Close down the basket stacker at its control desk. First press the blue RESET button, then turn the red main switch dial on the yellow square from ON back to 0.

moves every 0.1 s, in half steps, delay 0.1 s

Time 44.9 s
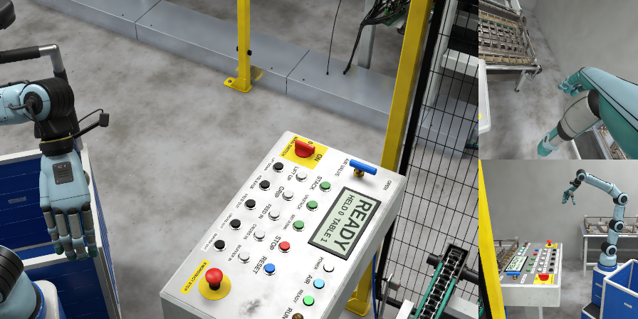C546 R420774468500600500525500403114t518487647i525624648m505625649r485625645l467623622e316767522

hold
Rt508504502i500504499m500501500
Rt544531501i502518492m500511498r500505499l500501500
Rt568567484i504534480m500527495r498514495l497505497
Rt559596460i506539471m500541486r496535482l492512492
Rt511601444i505528477m501542476r495538476l488519484
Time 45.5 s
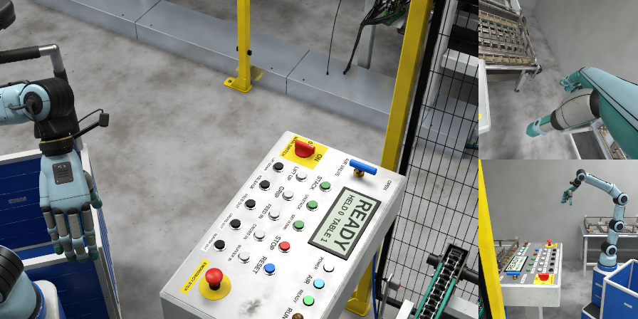C546 R420774467500600500525500403096t577533641i528649636m505645646r484635642l465625621e316767522

Rt478573457m501522484r497523485l489519481
Rt478534479i501506494m500512489r498511490l495507493
Rt489508496i499500500r499505495l498503497
Rt497490509i491471523m499480513r500491507l500497503
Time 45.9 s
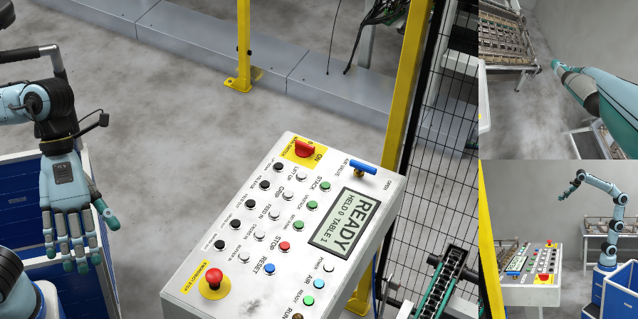C546 R420774467500600500525500403035t571620590i532669618m505678625r480668621l454644605e316767522

R500500500t492474515i488431534m499414521r503436524l503471518
Rt479458513i491403525m502381482r507389497l513423511
Rt465449499i497425508m503407447r508399449l518410473
Rt468458493i501460497m504460450r505447439l514439447
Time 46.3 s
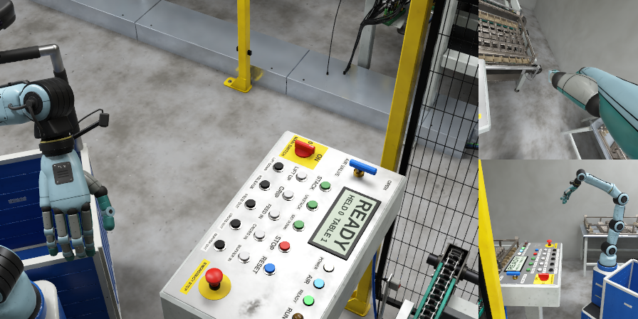C546 R420774467500600500525500403000t554588606i519586653m505570629r485575633l463585624e316767522

Rt479477493m501493479l509481460
Rt491491496i500495499m500498492r500499490
Rt496498496i501495499m500500495r500500496l501500495
R514506506499496498500
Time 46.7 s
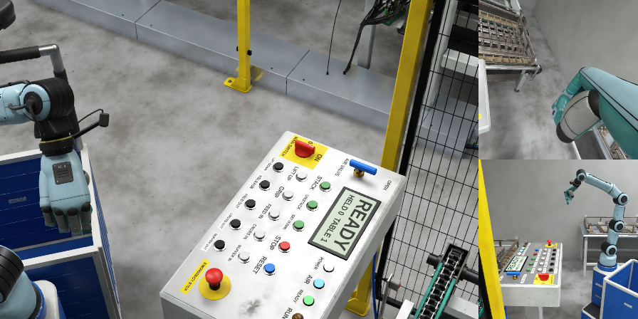C546 R420774467500600500525500403000t528555599i520561649m507552590r488547580l473545575e316767522

R537514514497492499500t498498498
R568526525496486497500i500499500
R596536533495478496500
R614546541495474494500t499500499
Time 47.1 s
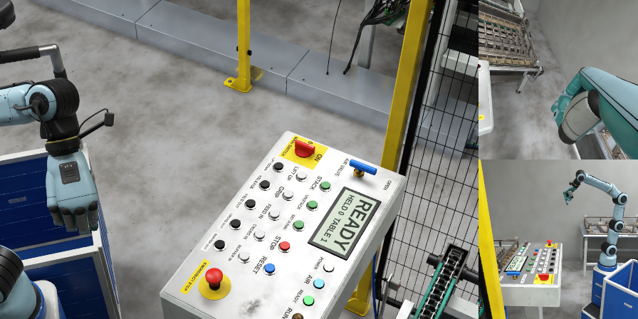C546 R427777470501600499529499404000t526552596i521557648m507552589r488548579l474546571e318767520

R625552545494470492500
R632558548492470493500
R633560547493470490500
R634560549493468490500
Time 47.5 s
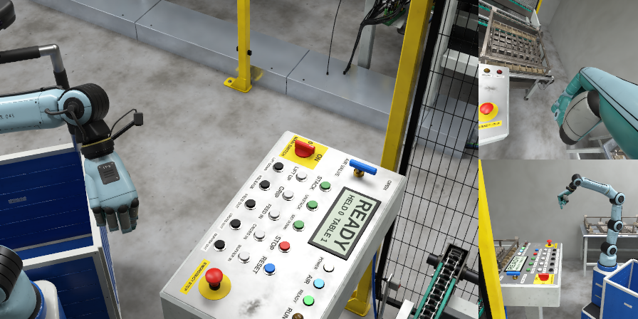C546 R443783475503600496542495409000t525553595i521557648m507552589r488548579l474546571e324766518

R633564547493468490500
R631566546493468490500
R631570546493468490500
R628576546494468492500
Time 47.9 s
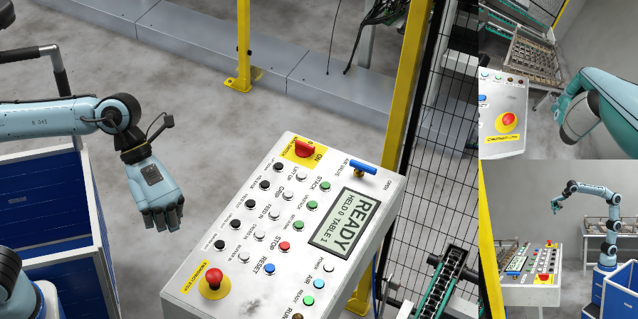C546 R467794483509599492557488419000t525553595i521557648m507552589r488548579l474546571e337767517

R625578545493468490500
R623584544493470490500
R620588543493470490500
R614594541493468490500
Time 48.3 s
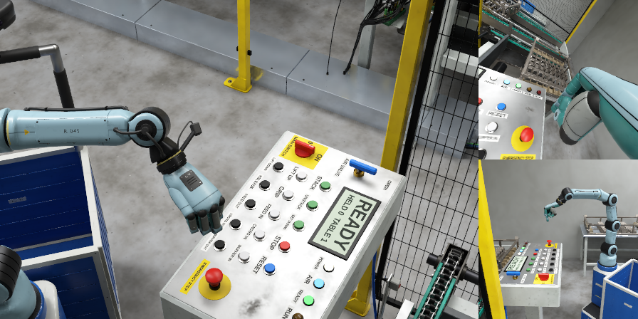C546 R487806490514599490569483430000t525553595i521557648m507552589r488548579l474546571e348768517

R611600539493468490500
R600608535493468490500
R591620531494468492500
R575626526494470492500
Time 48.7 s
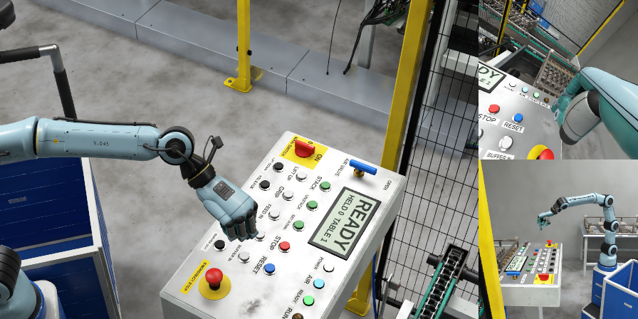C546 R504822495519597488579478443000t525553595i521557648m507552589r488548579l474546571e359771517

R558632519494470492500
R536622513495474491500
R520602508496478493500
R506572503499484494500
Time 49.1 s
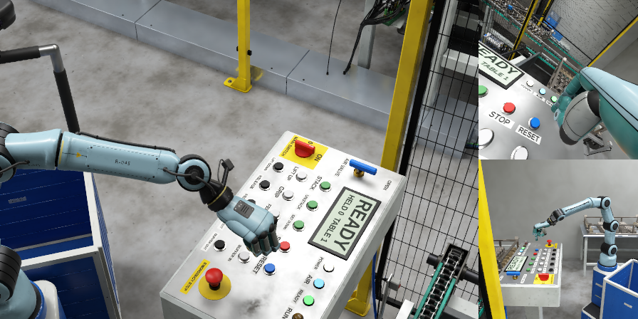C546 R513839498523596488586474456000t525553595i521557648m507552589r488548579l474546571e364773517

hold
R500518500
hold
hold
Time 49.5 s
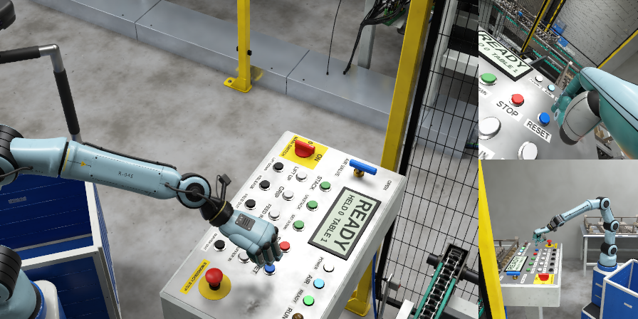C546 R514848499527596489588471462000t525553595i521557648m507552589r488548579l474546571e365774516

hold
R500502500
R498512501
R499522503
R497530504
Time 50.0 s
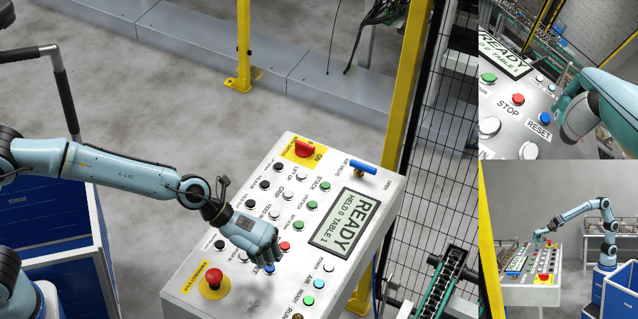C546 R514848499527596489588471462000t525553595i521557648m507552589r488548579l474546571e365775516

R500534504
R499532503
R501526502
R498522501
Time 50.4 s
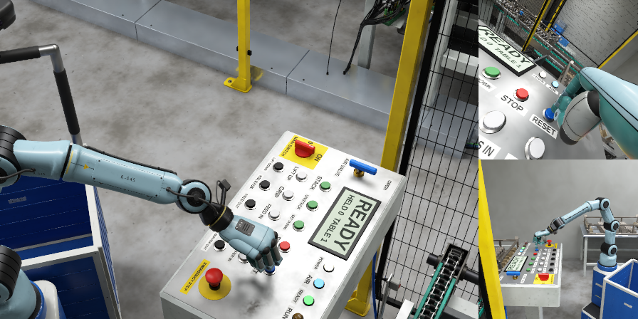C546 R514853499527596489588471462000t525553595i521557648m507552589r488548579l474546571e366776516

R500518500
R500514500i500499500
R500510500
hold
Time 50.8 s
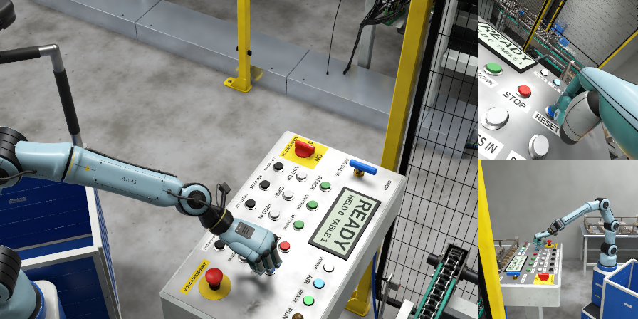C546 R514856499527596489588471462000t525553595i521557648m507552589r488548579l474546571e366776516

hold
R500488500498498501500
R502466504498496501500
R508440523498492501500
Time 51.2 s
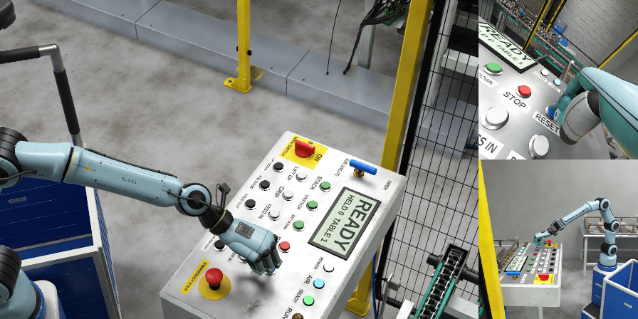C546 R514854500527596489588471463000t525553595i521556648m507552589r488548579l474546571e366776516

R514424549501490502500
R523430583501486502500
R532446608501484502500i500502501
R537464625501484502500
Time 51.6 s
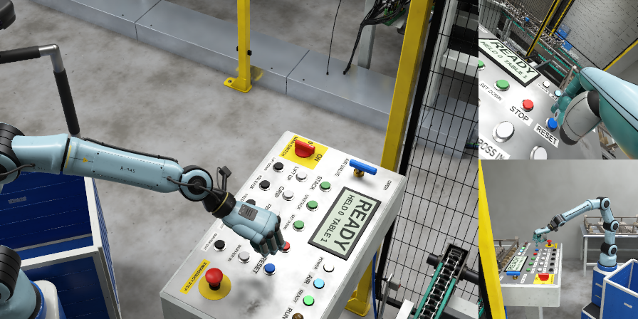C546 R516845507527596490590471467000t525552595i521555648m507552589r488548579l474546571e365774517

R539476633501484502500
R540486637501484502500
R541492639501484502500
R541498639501484502500
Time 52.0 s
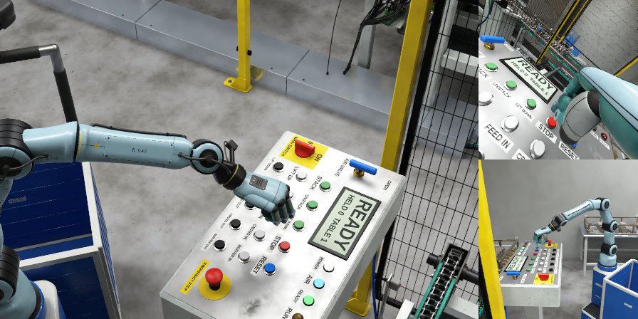C546 R522841528526596492593472475000t525552595i521557648m507552589r488548579l474546571e370775522

R541502641502484499500
R540508640502484499500
R540510640502484499500
R541512639501482502500
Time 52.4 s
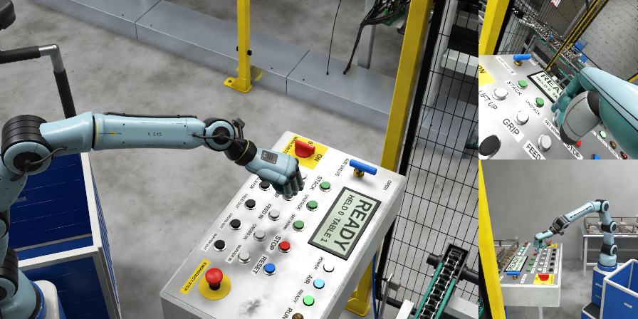C546 R529841550527596494595473483000t525552595i521557648m507552589r488548579l474546571e378778528

R541516639501482502500
R540522637503484501500
R540528635503484501500
R538536627502484499500
